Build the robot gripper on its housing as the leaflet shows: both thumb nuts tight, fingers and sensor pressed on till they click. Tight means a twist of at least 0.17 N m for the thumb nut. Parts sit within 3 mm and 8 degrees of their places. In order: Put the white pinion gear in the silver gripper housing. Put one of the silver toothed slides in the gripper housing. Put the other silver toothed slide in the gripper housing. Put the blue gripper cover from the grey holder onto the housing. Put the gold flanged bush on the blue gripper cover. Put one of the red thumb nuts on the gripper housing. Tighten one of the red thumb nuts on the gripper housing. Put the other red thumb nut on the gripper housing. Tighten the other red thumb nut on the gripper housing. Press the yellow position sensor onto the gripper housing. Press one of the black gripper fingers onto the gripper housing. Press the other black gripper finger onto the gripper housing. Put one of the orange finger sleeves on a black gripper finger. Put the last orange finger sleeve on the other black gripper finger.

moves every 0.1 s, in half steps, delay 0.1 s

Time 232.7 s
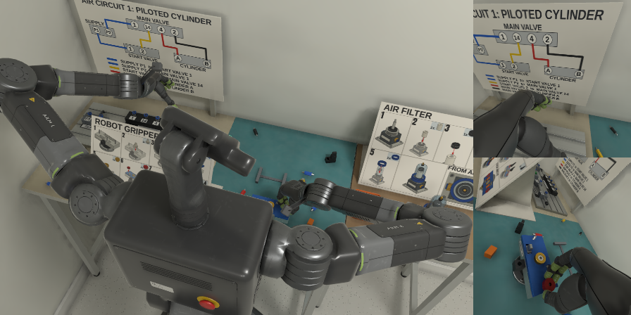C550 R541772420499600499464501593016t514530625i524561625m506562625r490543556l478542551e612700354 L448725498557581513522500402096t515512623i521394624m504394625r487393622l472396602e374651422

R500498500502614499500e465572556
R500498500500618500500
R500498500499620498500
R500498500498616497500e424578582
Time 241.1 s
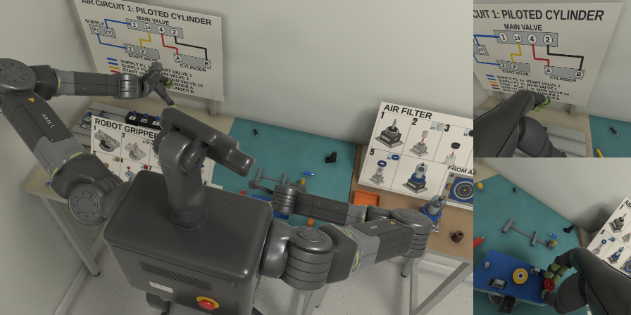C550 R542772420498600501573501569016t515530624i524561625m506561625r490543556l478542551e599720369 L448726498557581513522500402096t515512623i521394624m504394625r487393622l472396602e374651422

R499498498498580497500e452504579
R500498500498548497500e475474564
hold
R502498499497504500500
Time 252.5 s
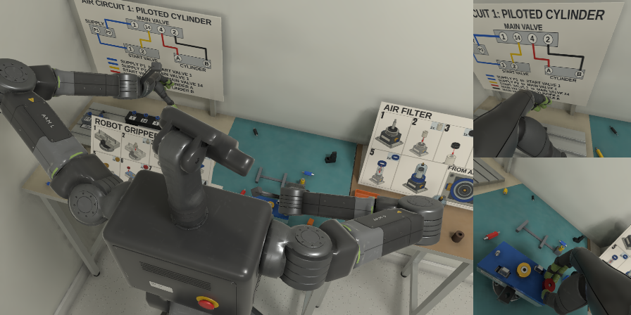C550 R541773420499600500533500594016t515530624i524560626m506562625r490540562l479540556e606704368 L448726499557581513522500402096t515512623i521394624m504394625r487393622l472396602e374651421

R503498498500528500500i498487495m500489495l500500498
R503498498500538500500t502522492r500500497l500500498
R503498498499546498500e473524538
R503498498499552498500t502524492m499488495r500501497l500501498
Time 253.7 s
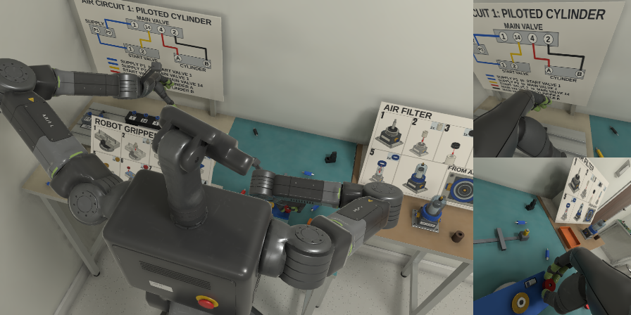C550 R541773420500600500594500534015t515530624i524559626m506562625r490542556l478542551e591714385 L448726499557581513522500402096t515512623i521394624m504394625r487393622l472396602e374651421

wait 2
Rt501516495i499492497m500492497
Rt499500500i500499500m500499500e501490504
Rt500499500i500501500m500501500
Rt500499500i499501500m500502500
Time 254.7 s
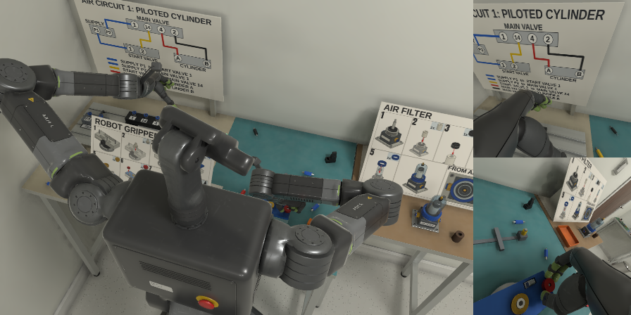C550 R542773420500600500594500534023t516526624i523564626m506565625r490543556l478542551e590713386 L448726499557581513522500402096t515512623i521394624m504394625r487393622l472396602e374651422

Rt500499500i500505500r500497504l501498506
Rt500501500i500501500r500499505
R500496497i500499500l500500503
R500494497r500501503l500500502e500486507
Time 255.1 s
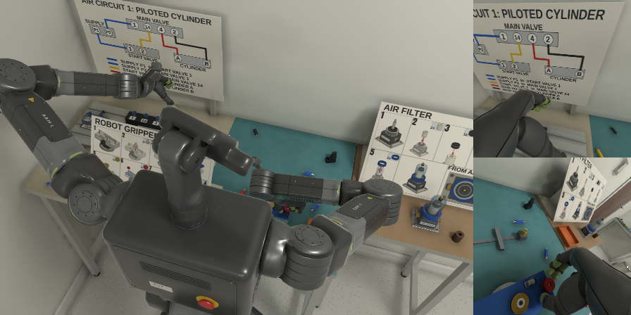C550 R542773420500600500594500534030t515524624i524570626m506569625r490540562l479539557e590713386 L448726499557581513522500402096t515512623i521394624m504394625r487393622l472396602e374651422

R502494499500486500500i500499500r500500502e509474506
R502496499500462500500r500500502
R502498499500434500500l501500501
R500498497501412502500r500500501
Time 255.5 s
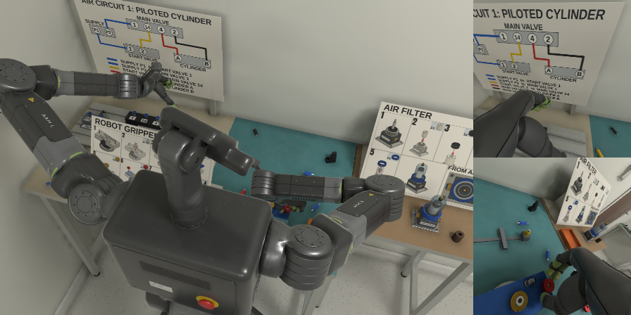C550 R541772420500600499587500550029t515524624i524569625m506569625r490540565l478539559e594707385 L447726499557581513522500402096t515512623i521394624m504394625r487393622l472396602e374651421

R502498496501406502500
R502500496500418500500
R500502497502442499500
R499502498501474502500
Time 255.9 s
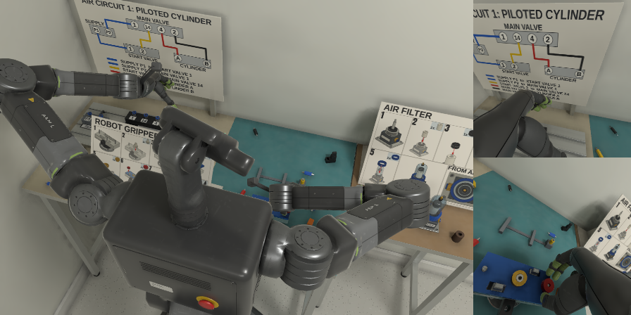C550 R542772420501600500540500591029t515524624i524569625m506569625r490540566l479539559e603700375 L448725498557581513522500402096t515512623i521394624m504394625r487393622l472396602e374651421

Rt500505500i500495500m500495500
hold
R502498499500500500500t500505500i500495500m500495500
Rt499500500i500494500m500495500
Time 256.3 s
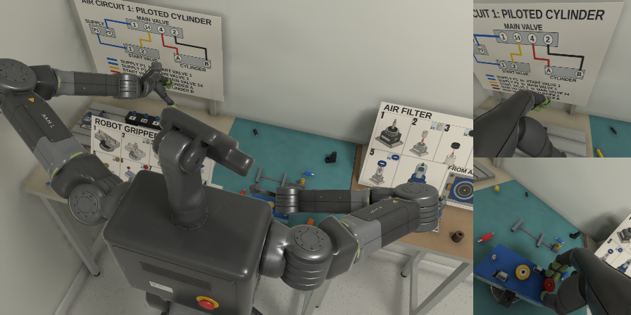C550 R541773420500600500538500593022t515528625i524564626m506565625r490540566l479539559e604699374 L448726499557581513522500402096t515512623i521394624m504394625r487393622l472396602e374651421

Rt500499500m500495500
Rm500499500
Rt501513496i499495498m500495497r500500499l500500499
Rt502526492i498491496m500490495r500500497l500500497
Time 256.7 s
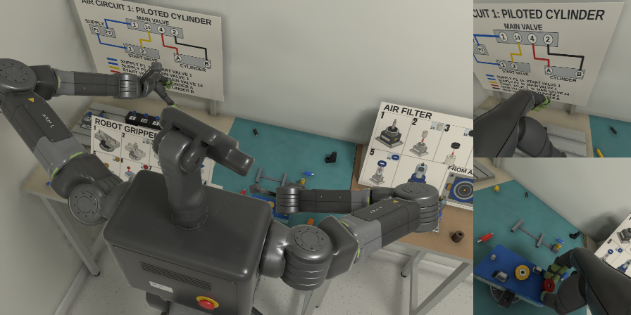C550 R541772420500600500537500593018t515528624i524561626m506562626r490540566l479539559e604699374 L448726499557581513522500402096t515512623i521394624m504394625r487393622l472396602e374651421

Rt503533487i498486494m499486493
Rr500500497
R502498499502502499500i497485495r500500497l501501498
R502498499502508499500m500486493l501501498
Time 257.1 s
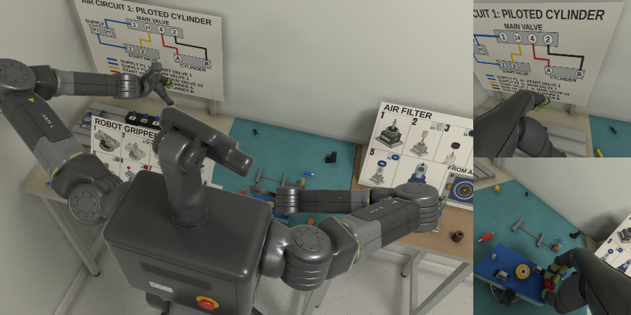C550 R541773420500600500538500593015t515531624i525560625m506561625r490540562l479540556e604700374 L448726498557581513522500402096t515512623i521394624m504394625r487393622l472396602e374651421

R502498499500516500500r500500497l500501498
R502498499500526500500e488508521
R502498499500536500500i497485494r500501497l500500498
R502498499500542500500
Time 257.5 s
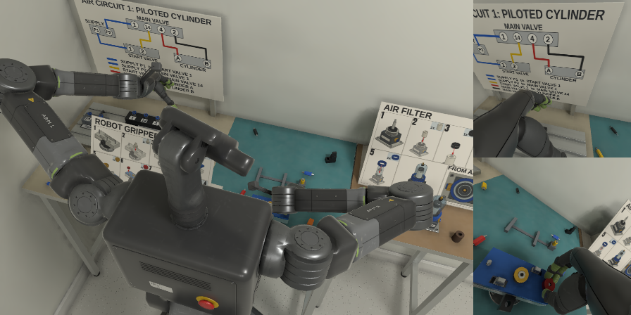C550 R541773420500600500553500585015t515531624i524560626m507561625r490540559l479541554e601702378 L448726499557581513522500402096t515512623i521394624m504394625r487393622l472396602e374651421

R502498499500546500500t504530488r500501498l500501498
R502498499500546500500e473524528
R502498499500548500500
R502498499500548500500r499501499l500500499
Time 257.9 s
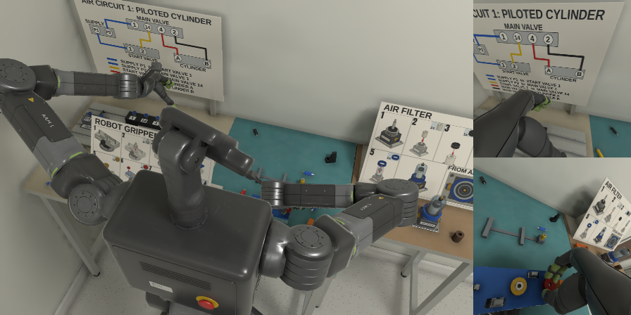C550 R541773420500600500578500563015t515530624i523560625m507561625r490541557l478542552e596707383 L448726499557581513522500402096t515512623i521394624m504394625r487393622l472396602e374651422

R502498499500546500500
R500498497500546500500e476518521
R500498497500536500500e481504522
R500498497500518500500
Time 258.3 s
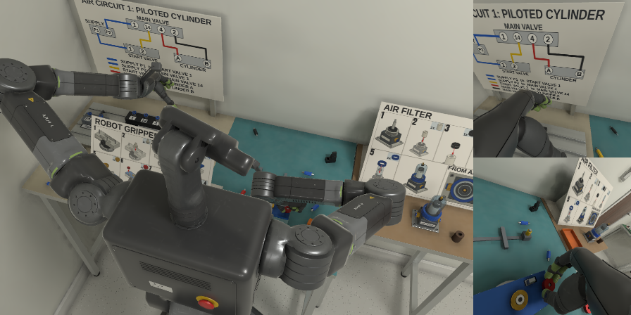C550 R541773420500600500593500536015t515531624i523560625m507561625r490542556l478541551e591711386 L448726499557581513522500402096t515512623i521394624m504394625r487393622l472396602e374651422

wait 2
R500498497500500500500t503523492i498488496m499489495r500501500
Rt501508498i499496499m500496499
Rt500499500i500501500m500501500r500499500
Rt500499500i500501500m500501500r500499500
Rt500498500i500502500m500502500
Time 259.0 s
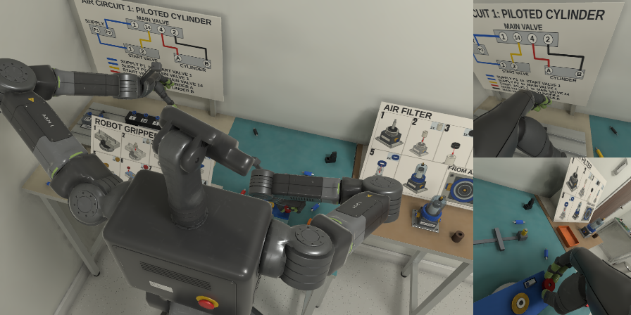C550 R541772420500600500594500534021t515528624i524563626m506564626r490542556l478541551e590711387 L448726499557581513522500402096t515512623i521394624m504394625r487393622l472396602e374651422

Rt500498500i500502500m500502500
Rt500495500i500506500m500505500r500500501l500499501
Rt500496500i500506499m500505499r500498503l501498503
Rt500498500m500503500r500499506l501498505
Ri500501500
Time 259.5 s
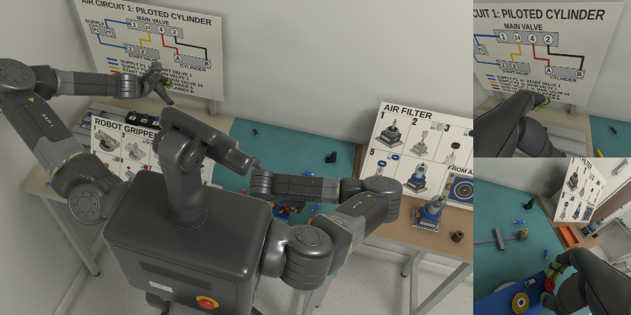C550 R541773420500600500594500534030t515524624i524569625m506569625r490540560l478539554e590711387 L448726499557581513522500402096t515512623i521394624m504394625r487393622l472396602e374651422

Rr500500503
Rr500500502l500500502
Rr500500502
Rr500500502l500500502
Rr500500502
Rr500500502l501500502
hold
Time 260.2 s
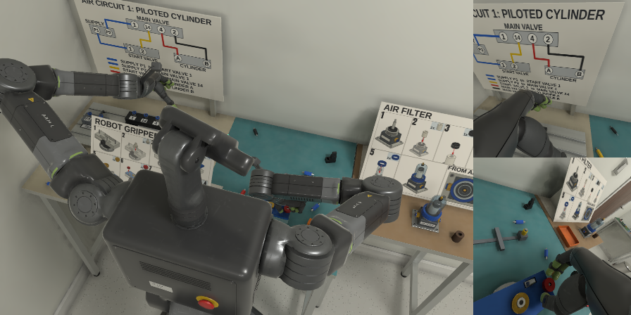C550 R541773420500600500594500534029t515524624i524569626m506569625r490540566l479539560e590711387 L448726499557581513522500402096t515512623i521394624m504394625r487393622l472396602e374651422

hold
R503496498
R503494498e504486505
R502494499500486500500e507468510
R500496497500458500500
R502498499500428500500e536450478
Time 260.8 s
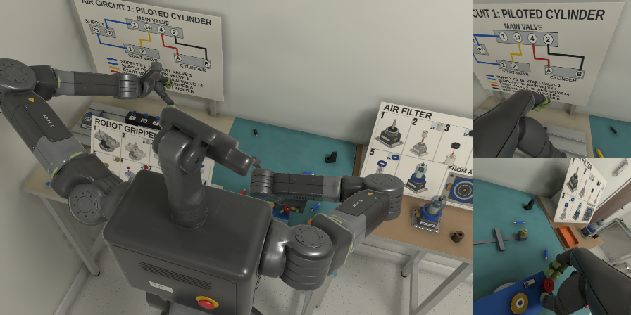C550 R541772420500600500589500546029t515524624i524569626m506569625r490540566l479539560e592706388 L447726499557581513522500402096t515512623i521394624m504394625r487393622l472396602e374651421

R500498497500402500500
R500498497501396502500
R502500496501408502500
R502502496501438502500
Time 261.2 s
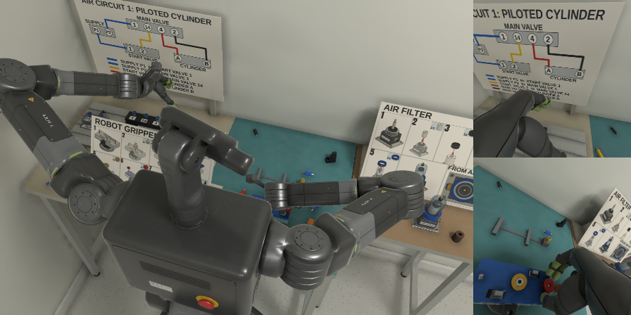C550 R541772420500600500542500591029t515524624i524569626m506569625r490540566l479539560e603696377 L448726499557581513522500402096t515512623i521394624m504394625r487393622l472396602e374651422

R500502497500470500500
Rt500505500i500494500m500495500
hold
Rt500505500i500494500m500494500
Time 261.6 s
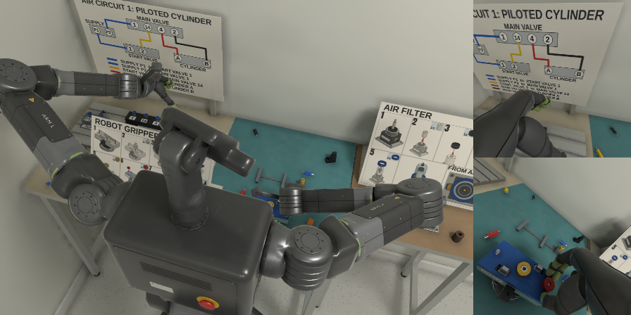C550 R541773420500600499529500596024t515527624i524566626m506566626r490540566l479539560e605695374 L448726499557581513522500402096t515512623i521394624m504394625r487393622l472396602e374651422

Rt500499500i500494500m500494500
Rt500499500i500494500m500497500
Rt501506499i499497499m500497499
Rt502520495i498493497m499492496r500500498l500500498
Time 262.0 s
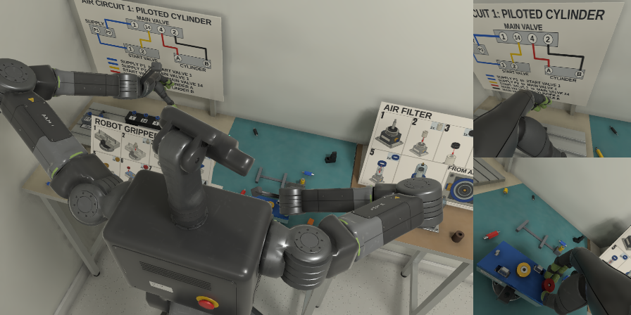C550 R542772420500600500529500596019t515527625i524561626m506562626r490540566l479539560e605695374 L448726499557581513522500402096t515512623i521394624m504394625r487393622l472396602e374651422

Rt503530489i497488494m499487493r500500497
R500498497500502500500t503531487i498485494m499486493l501500497
R502498499500508500500t503531487i498484494m500485493r500500497
R502498499503516500500t502530488r500500497l501501497
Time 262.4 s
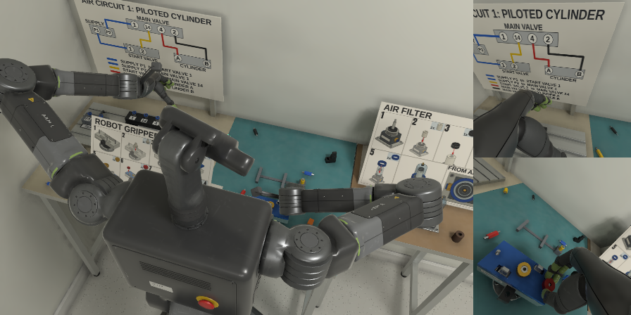C550 R541773420500600499531501595015t516531624i524561625m506562625r490540563l479539557e604695374 L448726499557581513522500402096t515512623i521394624m504394625r487393622l472396602e374651422

R502498499503528500500
R500498500500538500500r500500497l500500498
R500498500500546500500l500500498e472520539
R502498499500552500500t505530488m498484493r500501497l500500498
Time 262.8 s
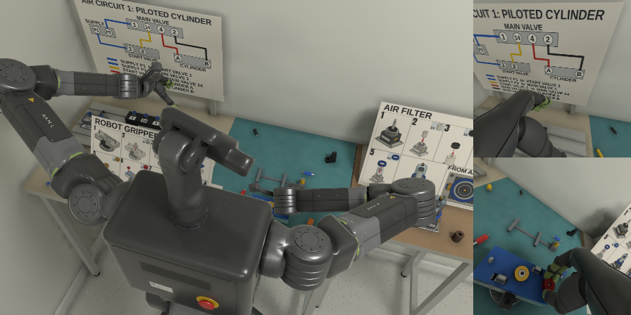C550 R541773420500600500550500586015t513531624i525559625m507562625r490540560l479540554e601700379 L448726499557581513522500402096t515512623i521394624m504394625r487393622l472396602e374651422

R502498499500552500500t507527489i496488495m498486493l500501498
R503498498499552498500t507521493i497490497m499488495r500501498l500501498
R503498498499552498500m500489495r500501498
R502498499500552500500t505522492i498489496l500501499e472526523
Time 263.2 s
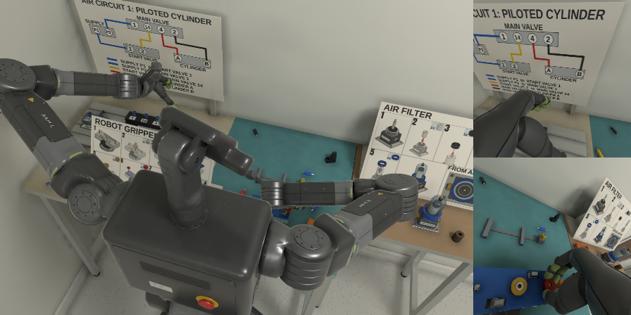C550 R541773420500600500581500559015t515530624i524560626m506561625r490541557l478541551e595706385 L448726499557581513522500402096t515512623i521394624m504394625r487393622l472396602e374651422

R502498499500552500500t504523492r499501499
R502498499500540500500t504525491i497487495m500488495r499502499
R500498497500520500500t505528489i497486494m500487494
R500498497500506500500t505529488i497485494m500486493
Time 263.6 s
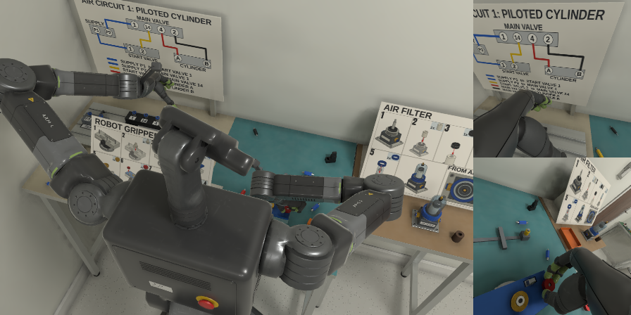C550 R541773420500600500594500535015t514530624i524560625m506561625r490543556l478542551e590710387 L448726499557581513522500402096t515512623i521394624m504394625r487393622l472396602e374651422

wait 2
Rt503515495i498493497m499493497
Rt499500500i499500500m499500500
Rt500499500i500501500m500501500
Rt500499500i500501500m500501500
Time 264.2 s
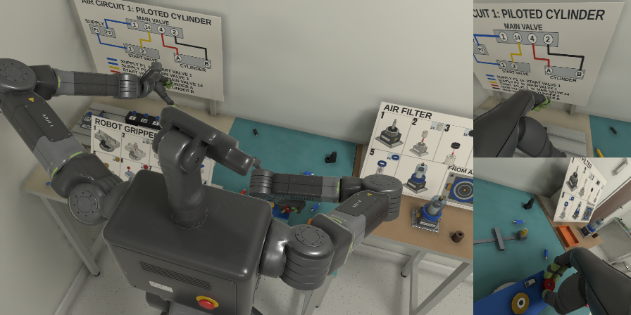C550 R541773420500600500594500534019t513528624i525562626m506563626r490543556l478542551e590710388 L448726499557581513522500402096t515512623i521394624m504394625r487393622l472396602e374651422

Rt501498500i500502500m500502500
Rt501498500i500502500m500502500
R502498499t501495500i499507500m500506500r500498504l500499503
Rt501497500m500504500
Ri499504500r500498507l501498506
Rr500500504
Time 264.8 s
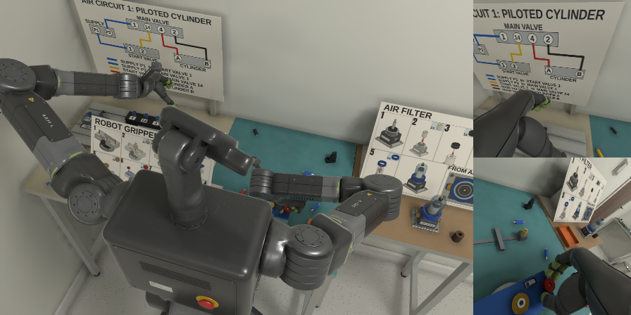C550 R541773420500600500594500534029t515524624i524569625m506569626r490541560l478540555e590710388 L448726499557581513522500402096t515512623i521394624m504394625r487393622l472396602e374651422

R502496496r500500504l500500503
R502494496l500500502
R500494497500486500500r500500502
R502496499500462500500t500501500r500500502
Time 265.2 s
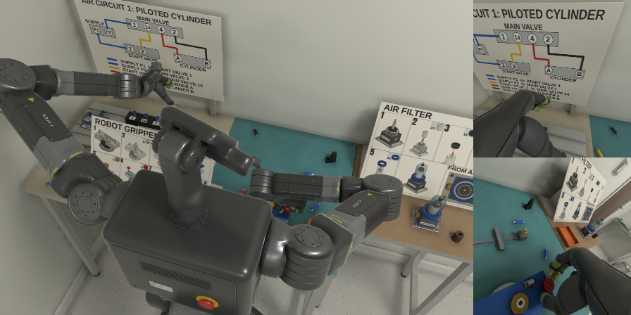C550 R542772420500600500594500535030t515524624i524569625m506569626r490541564l478539558e591710387 L448726499557581513522500402096t515512623i521394624m504394625r487393622l472396602e374651422

R502498499500434500500l501500501e536460478
R500498497501412502500r500499501
R500498497501406502500e552444449
R502500496501418502500
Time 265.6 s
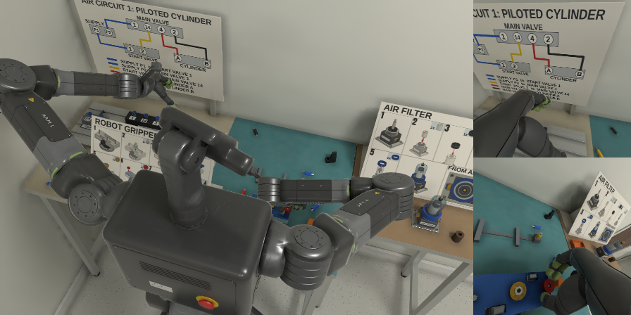C550 R541772420500600500566500575029t515525624i524569625m506569626r490540566l479539559e600701381 L448726499557581513522500402096t515512623i521394624m504394625r487393622l472396602e374651421

R502502496500444500500
R500502497500474500500
R500500500501492502500t500504500i500495500m500494500
hold
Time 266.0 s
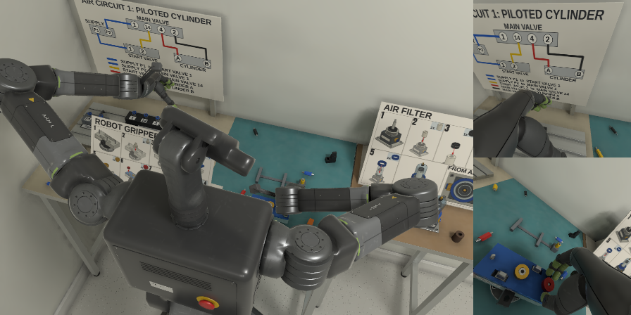C550 R542772420500600500537500593027t515526624i524568626m506568626r490540566l479539559e604697375 L448726499557581513522500402096t515512623i521394624m504394625r487393622l472396602e374651422

Rt500504500i500494500m500494500
Rt500499500i500494500m500494500
Ri500494500m500497500
Rt500501500i500499500m500498499
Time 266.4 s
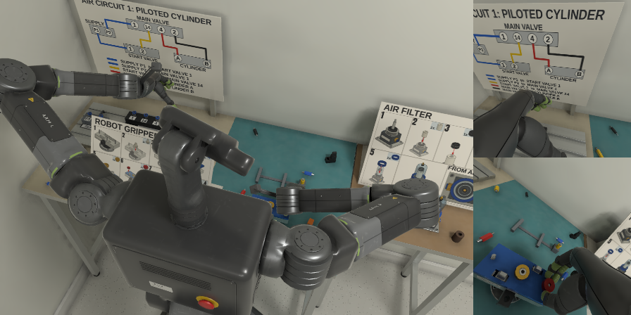C550 R542772420500600500537500593020t515527624i524562626m506562626r490540566l479539559e604697375 L448726499557581513522500402096t515512623i521394624m504394625r487393622l472396602e374651422

Rt501514497i499495498m500494497r500500499l500500499
Rt503526492i498490496m499489495r500500497l500500497
Rt504532487i497486494m499485492
Rt503530488r500500497
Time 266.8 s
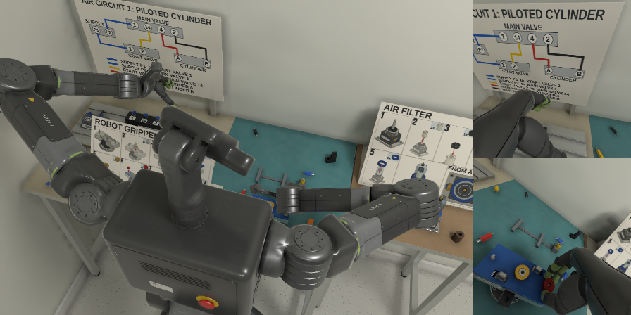C550 R542773420500600500537500593017t516529624i524561625m506561626r490540564l479539557e604697375 L448726499557581513522500402096t515512623i521394624m504394625r487393622l472396602e374651422

R500498497500502500500t502530488i497484494m500484493r500500497l501501498
R502498499500508500500i498484494l501501498
R500498497500516500500r500500497l501501498
R500498497500526500500r500501497l500500498e484508525
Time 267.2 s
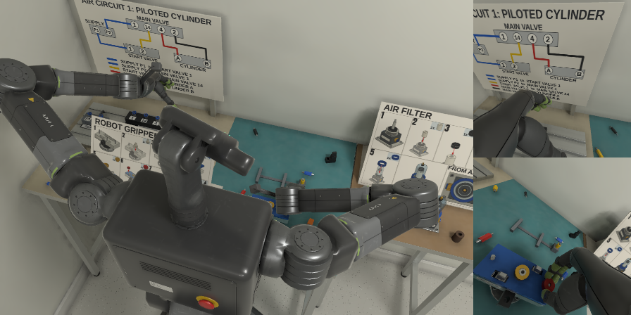C550 R542773420500600500541500591016t515530624i524560625m507561626r490540561l479540555e603698376 L448726499557581513522500402096t515512623i521394624m504394625r487393622l472396602e374651422

R500498497500534500500
R500498497500542500500m498483492r500501497l500500498
R500498497500546500500
R502498499500548500500
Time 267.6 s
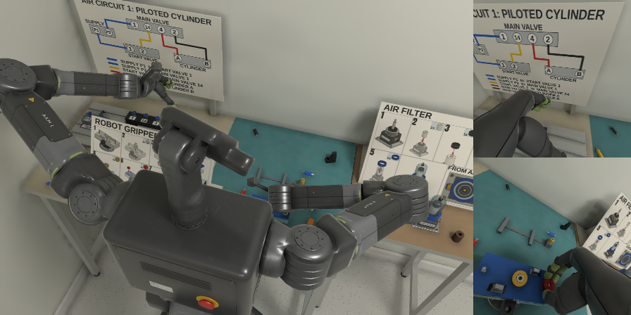C550 R541773420499600500563500578015t513530624i524560625m506561626r490541557l479540552e598702382 L448726499557581513522500402096t515512623i521394624m504394625r487393622l472396602e374651422

R502498499500546500500t507530488r500501499l500501499
R500498497500546500500e472522526
R500498497499548498500
R500498497499548498500r500502499
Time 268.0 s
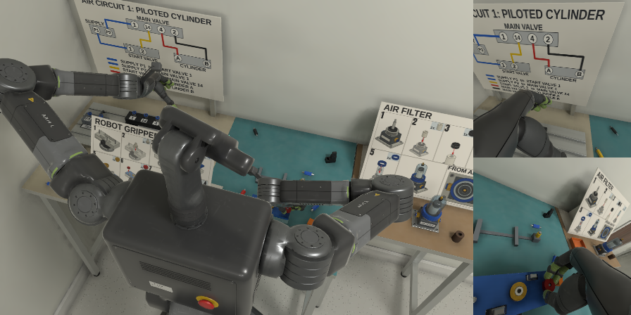C550 R541773420500600500585500553015t513530624i524559625m505561626r490542556l478541551e593708386 L448726499557581513522500402096t515512623i521394624m504394625r487393622l472396602e374651422

R500498497500536500500
R500498497500518500500
hold
hold
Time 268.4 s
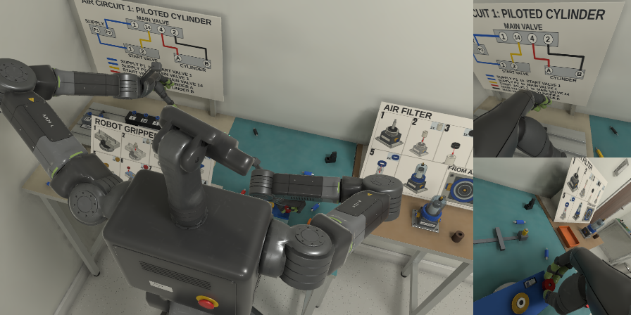C550 R541773420500600500594500534014t512530624i524559625m505561626r490543556l478541551e590711388 L448726499557581513522500402096t515512623i521394624m504394625r487393622l472396602e374651421

hold
Rt504516495i498493497m500492496
Rt500499500i500499500m500499500
Ri500501500m500501500
Rt500499500i500501500m500501500
Rt501499500i500502500m500502500
Rt501498500i500503500m500502500
Rt502494500i500507500m500507499r500498504l500500502
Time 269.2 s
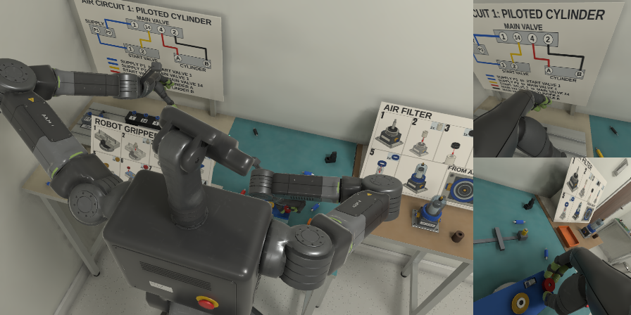C550 R541773420500600500594500535021t512527624i525563625m505564626r490543556l478541551e590711388 L448726499557581513522500402096t515512623i521394624m504394625r487393622l472396602e374651422

Rt502496500i499506500m501505499l500499503
Rt502499500r500498507l501498506
Rr500500504
Rr500500504l500500503
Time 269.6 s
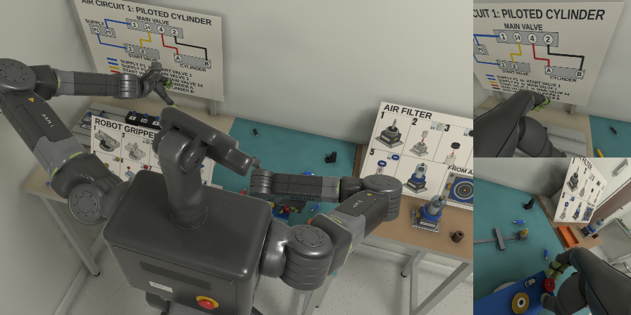C550 R541773420500600500594500534029t514524624i524569625m506569625r490541562l479539557e590711388 L448726499557581513522500402096t515512623i521394624m504394625r487393622l472396602e374651422

Rl500500502
Rr500500502l500500502
hold
Rr500499501
hold
Rr500499501
hold
R503494498
R503492498501496502500
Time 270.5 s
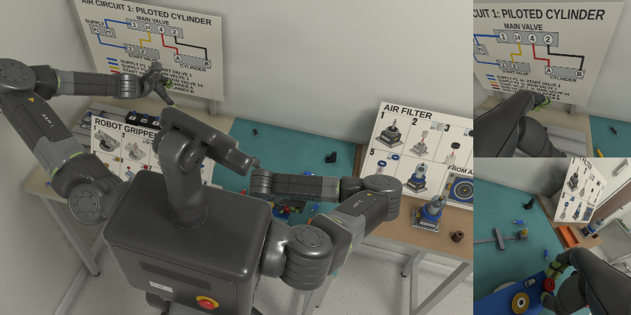C550 R541773420500600500594500534029t515525624i524569625m506569625r490540566l478540559e590710388 L448726499557581513522500402096t515512623i521394624m504394625r487393622l472396602e374651422

R500494497501474502500
R500498497500444500500e528464484
R502498499500412500500
R503498498500396500500e559438446
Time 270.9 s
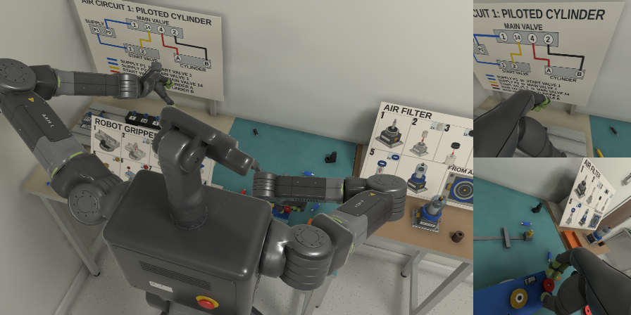C550 R541772420500600500582500557029t515525624i524569625m506569625r490540566l478540559e596704384 L448726499557581513522500402096t515512623i521394624m504394625r487393622l472396602e374651422

R502500496501400502500
R500500497501420502500
R500500497501454502500e522478463
R499500498t500502500i500497500m500497500
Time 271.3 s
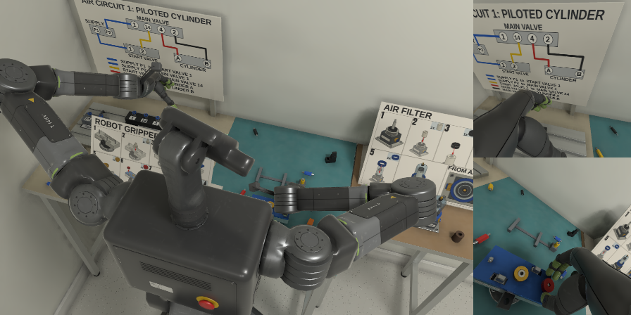C550 R542772420500600500532500595029t515525624i524569625m506569625r490540566l478540559e605696374 L448725498557581513522500402096t515512623i521394624m504394625r487393622l472396602e374651421

Rt500504500i500495500m500495500
R500500500500500500500i500495500m500495500
Rt500504500i500495500m500495500
Rt500499500i500495500m500495500
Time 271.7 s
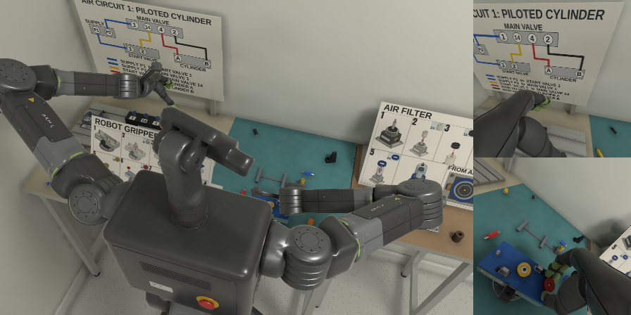C550 R541773420500600500529500596021t515527624i524564625m506564625r490540566l478540559e605696374 L448726499557581513522500402096t515512623i521394624m504394625r487393622l472396602e374651421

Ri500495500m500498500
Rt501506499i499497499m500497499
Rt502519495i498493497m500493496r500500498l500500498
Rt503529490i498489495m499488494r500500497
Rt502522493i498490497m499491496l501500497
